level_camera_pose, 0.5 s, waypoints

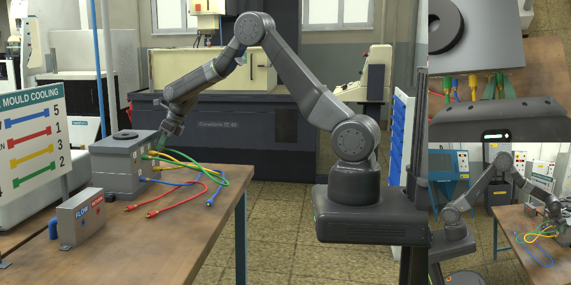R -208 396 1588, -47 88 13, 26 0 97, 17. Base. Camera 527, -1 23 97, 100 3 0
R448599647453588513526500597017 B500500500

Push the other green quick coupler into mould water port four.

R448599647453588512526500597030
